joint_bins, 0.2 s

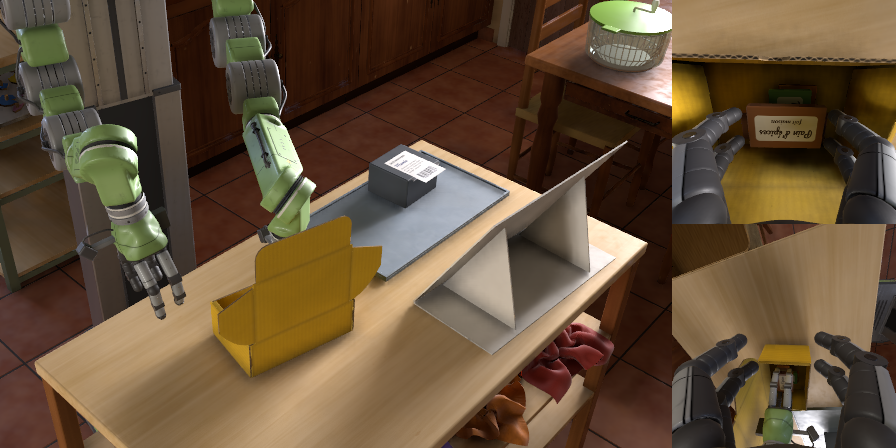R joints 8 10 59 51 72 -151 -120, 591 -228 191, 12 14 -98, -99 2 -12, 75, tips 18 -49 147, 18 42 147, -18 45 147, -18 -40 147. L joints -20 33 39 16 34 -107 -36, 616 4 55, 0 0 -100, 0 100 0, 97, tips 19 57 147, 18 -55 147, -18 -56 147, -18 58 147. Torso joints 745. Base. Camera 1579 -599 1068, -66 48 -59, 57 82 3

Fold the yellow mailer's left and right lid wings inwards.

128 128 128 128 128 128 128 117 128 132 128 128 123 128 128 122 128 128 134 128 128 128 128 128 128 128 128 197 128 127 127 128 128 128 128 128 128 128 128 128 128 128 128 128
